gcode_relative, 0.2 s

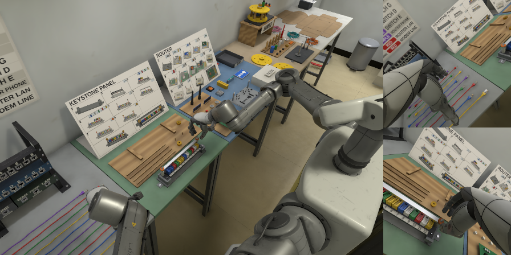R 609 -135 103, 2 3 -100, 100 2 2, 27, tips 15 28 134, 26 71 135, 7 71 136, -11 45 66. L 562 397 191, -1 0 -100, -98 20 0, 104, tips 9 10 133, 25 -112 135, 6 -113 135, -11 -113 131. Base. Camera 122 562 995, 43 -57 -71, -77 -64 5

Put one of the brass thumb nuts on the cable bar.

T1 G91 G1 X0.1 Y-0.1 Z15.8
T1 M100 (thumb) 0.2 2.2 0.0
T1 M100 (ring) 0.0 -1.2 4.3
